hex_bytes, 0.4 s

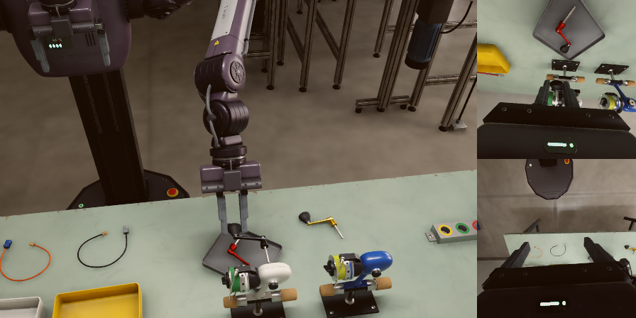R -331 498 800, 0 100 0, 98 0 19, 110. L -8 691 529, 7 80 -60, 99 0 12, 26. Camera 834, 0 70 72, 100 0 0

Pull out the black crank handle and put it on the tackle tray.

7F38028048008008000008468017D1800800800FFF
